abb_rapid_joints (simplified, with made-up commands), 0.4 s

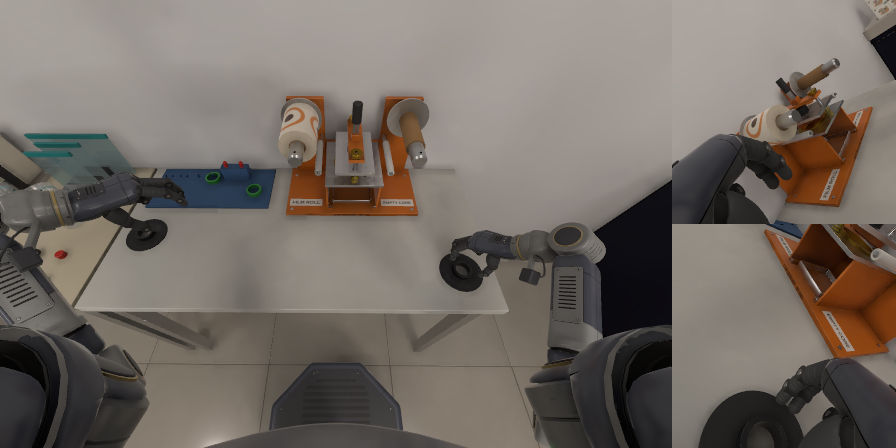R joints 84 32 -60 85 63 -88 -63, 415 -359 49, -5 5 -100, 71 70 0, 61, tips 15 8 125, 24 85 126, 6 84 125, -10 40 66, -21 39 59. L joints 71 38 -25 94 89 -104 -54, 425 346 263, 30 -36 -88, -56 68 -47, 62, tips 15 -8 125, 24 -85 125, 6 -86 126, -10 -40 66, -22 -39 59. Torso joints 579. Base. Head 0 54. Camera 105 0 670, 58 0 -81, 0 -100 0
T_ROB_R: MoveAbsJ [83.6,31.8,-60.1,85.2,63.0,-88.1,-62.5], v10, fine, tool0;
T_ROB_R: g_MoveTo 61.3;
T_ROB_R: Set_thumb [14.9,8.3,124.6];
T_ROB_R: Set_index [23.6,84.9,125.6];
T_ROB_R: Set_middle [6.3,84.3,125.2];
T_ROB_R: Set_ring [-9.9,39.9,65.8];
T_ROB_R: Set_little [-21.0,39.2,59.4];
T_ROB_L: MoveAbsJ [70.8,38.2,-25.2,94.3,88.8,-104.1,-54.3], v10, fine, tool0;
T_ROB_L: g_MoveTo 62.2;
T_ROB_L: Set_thumb [15.1,-8.1,124.6];
T_ROB_L: Set_index [24.2,-85.0,125.5];
T_ROB_L: Set_middle [6.0,-85.6,125.5];
T_ROB_L: Set_ring [-9.8,-40.2,65.7];
T_ROB_L: Set_little [-21.6,-39.4,59.3];
Set_torso [579.3];
Set_base [0.0,0.0,0.0];
Set_head [0.0,54.4];

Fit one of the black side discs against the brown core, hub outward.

T_ROB_R: MoveAbsJ [84.4,30.3,-61.8,82.2,62.2,-85.1,-65.7], v80, fine, tool0;
T_ROB_R: g_MoveTo 48.6;
T_ROB_R: Set_thumb [14.9,14.3,124.7];
T_ROB_R: Set_index [23.6,77.6,125.6];
T_ROB_R: Set_middle [6.3,76.4,125.2];
T_ROB_R: Set_ring [-10.0,39.9,66.0];
T_ROB_R: Set_little [-20.7,39.2,59.4];
T_ROB_L: Set_thumb [15.0,-8.2,124.6];
T_ROB_L: Set_index [24.2,-85.1,125.5];
T_ROB_L: Set_middle [6.0,-85.7,125.6];
T_ROB_L: Set_ring [-9.9,-40.2,65.3];
T_ROB_L: Set_little [-20.9,-38.9,59.6];
